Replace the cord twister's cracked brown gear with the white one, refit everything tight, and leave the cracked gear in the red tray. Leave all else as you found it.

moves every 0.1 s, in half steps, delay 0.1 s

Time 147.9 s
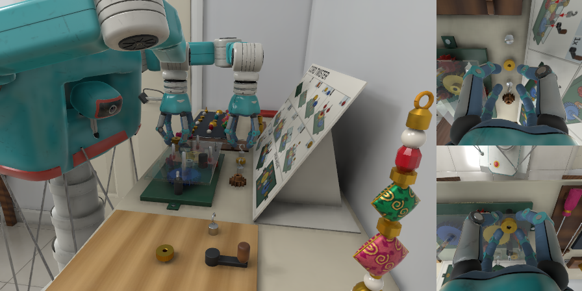C520 R473564431499600500565500576034t500476623i523500623m500524623r476500623e468493361 L517564429500600500579500562040t500526623i527500624m500473624r473500624e508509501

R497498500501380499500
R499498501500382500500e503512497
R499498501500382500500
R499496501500380500500
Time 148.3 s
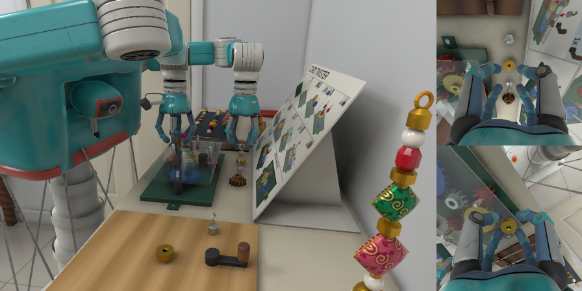C520 R473564431500600500492500600034t500476623i523500623m500524623r476500623e468496360 L518564429500600500579500562040t500526623i527500624m500473624r473500624e508509501

R499498499500380500500
R499498499500380497500e501510499
R497498500501382499500
R499496501500382500500
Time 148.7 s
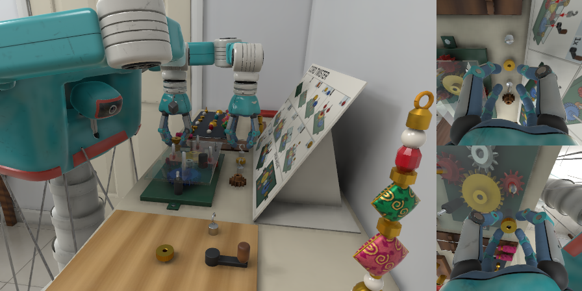C520 R473565431500600500417500555034t500476623i523500623m500524623r476500623e469500360 L517564429500600500579500562040t500526623i527500624m500473624r473500624e508510501

R500496500500382500500
R499498501500380500500e501510501
R497498500499380499500t500504500i497500501m500495500r505500500
R497498500501380499500t500505500i496500501r506500500
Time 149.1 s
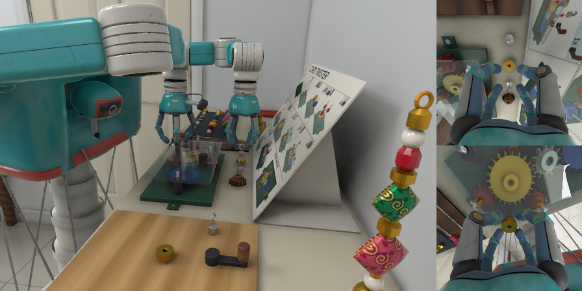C520 R473564431500600500408500460033t500477623i523500623m500523623r477500623e470503360 L517563429500600500579500562040t500526623i527500624m500473624r473500624e508509501

R497498500501382499500t500505500i496500500m500495500e501512499
R500496500500384500500t500505500i494500500m500494500r506500500
R499496501500396500500t500502499i496500498m500496498r504500498
R499498501500460500500t500507496i488500494m500489494r512500494e500500500
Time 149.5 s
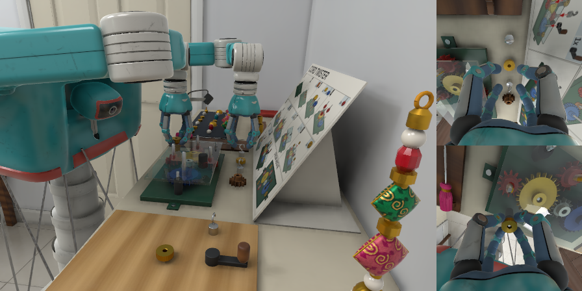C520 R473564431500600500461500408024t500482623i519500624m500519624r482500624e470505359 L517564429500600500579500562040t500526623i527500624m500473624r473500624e508510501

R497498500500528500500t500513493i480500489m500479488r520500488
R499496501500578500500t500511494i482500491m500482491r517500491
R499496501500606500500
R497496500500616500500t500510495m500484492e499488501
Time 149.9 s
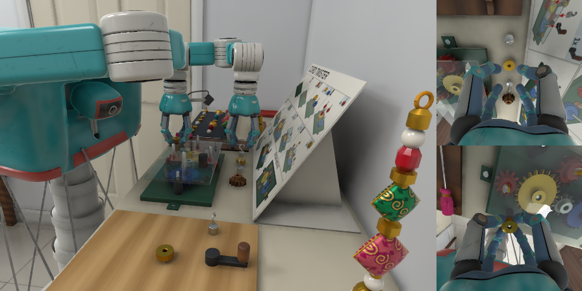C520 R473565431500600500438500422020t500483622i517500622m500517622r484500622e470505359 L518564429500600500579500562040t500526623i527500624m500473624r473500624e508510501

R497496500500618500500
R497496500500618500500
R497496500500618500500t500511495i482500491m500482491r518500491e499486501
R497496500499618501500t500513493i480500489m500480489r520500489
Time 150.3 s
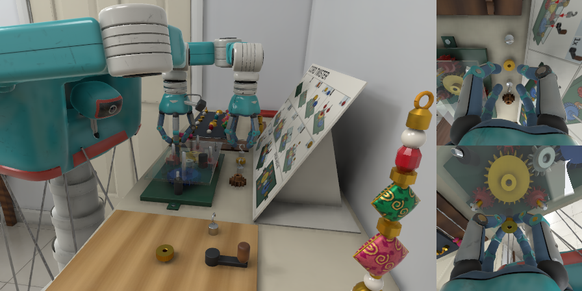C520 R473565431500600500400500498020t500483622i517500622m500517622r484500622e470503359 L518564429500600500579500562040t500526623i527500624m500473624r473500624e508510501

R497496500499618501500t500514493i479500488m500479488r521500488
R497496500500618500500t500515492i478500487m500478487r522500486e497484500
R497496500500618500500i477500486m500477486r523500485
R497496500500620500500r523500486
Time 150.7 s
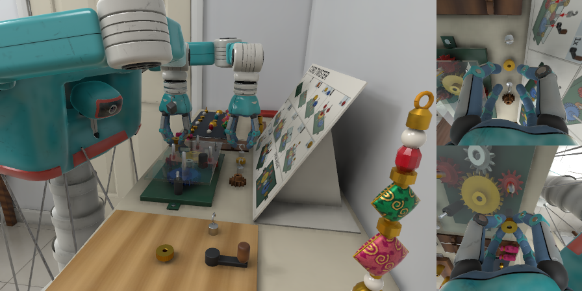C520 R473565431500600500444500583020t500483622i517500622m500516622r484500622e469499360 L517564429500600500579500562040t500526623i527500624m500473624r473500624e508510501

R497496500500620500500e497484506
R497496500499618501500
R496496502499618501500
R496496502500618500500e496480507
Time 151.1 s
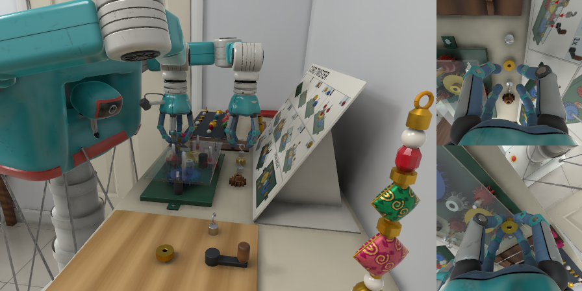C520 R473565431500600500519500598020t500483622i517500622m500516622r484500622e469496361 L517564429500600500579500562040t500526623i527500624m500473624r473500624e508510501

R496496502500618500500
R496496502500616500500
R496496502500618500500e494478506
R496496502500618500500
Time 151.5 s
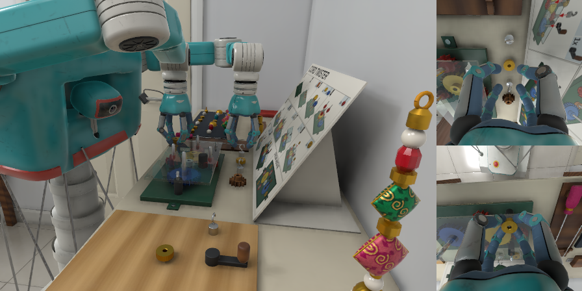C520 R473565431500600500588500548020t500483622i517500622m500517622r484500622e468493362 L518564429500600500579500562040t500526623i527500624m500473624r473500624e508510501

R497496503500620500500
R497496503500618500500e492474509
R497496503500618500500
R497496503500618500500
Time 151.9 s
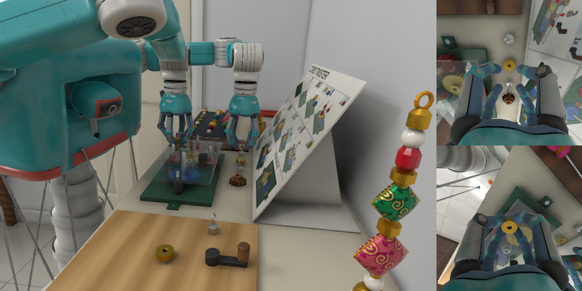C520 R473565431500600499593500462020t500483622i517500622m500517622r484500622e466487363 L517564429500600500579500562040t500526623i527500624m500473624r473500624e508510501

R499496501501614499500t500511494i482500491m500482490r518500490e489470512 L499496501
R499496501501594499500t500504498i494500497m500493497r506500497
R499496501500560500500t500499500i501500500m500501500r499500500
R499496501500490500500t500498500i502500500m500502500r498500500
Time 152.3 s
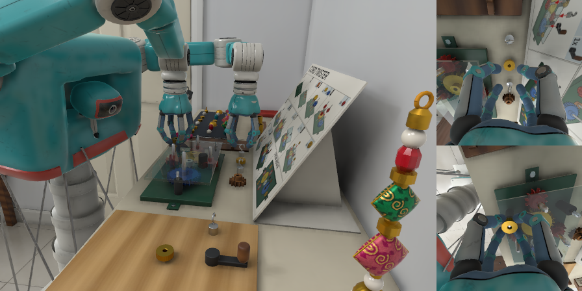C520 R473565431500600500542500409021t500483622i518500622m500517623r483500622e464482366 L517564429500600500579500562040t500526623i527500624m500473624r473500624e508510501

R499496501500422500500t500497500i503500500m500503500r497500500
R499496501500390500500t500496500i503500500m500503500r497500500e510524490
R500498500500384500500t500497500
R497498500500380500500t500498500i502500500m500503500r497500500
